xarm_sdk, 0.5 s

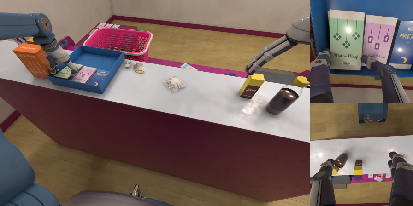R 547 -225 242, 0 0 -100, 0 100 0, 126, tips 0 -75 146, 12 74 147, -12 74 147. L 579 533 44, 9 -2 -100, 3 -100 2, 68, tips 0 7 142, 12 -78 146, -12 -78 145. Camera 153 20 510, 60 16 -78, 25 -97 0
right.set_servo_cartesian([547.4, -224.9, 242.4, 180.0, -0.2, 180.0])
right.set_gripper_position(850)
right.move_thumb(0.0, -74.9, 145.6)
right.move_index(11.5, 73.6, 146.7)
right.move_middle(-11.5, 73.6, 146.7)
left.set_servo_cartesian([578.6, 533.1, 43.7, 178.7, -5.0, 1.8])
left.set_gripper_position(456)
left.move_thumb(0.0, 6.7, 142.5)
left.move_index(11.5, -77.6, 145.9)
left.move_middle(-11.5, -78.5, 144.7)

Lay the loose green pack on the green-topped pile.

right.set_servo_cartesian([547.4, -225.0, 242.4, 180.0, -0.2, 180.0])
left.set_servo_cartesian([578.7, 534.0, 42.0, 178.8, -5.0, 1.9])
left.set_gripper_position(493)
left.move_thumb(0.0, 13.2, 144.0)
left.move_index(11.5, -79.6, 143.9)
left.move_middle(-11.5, -77.5, 144.7)
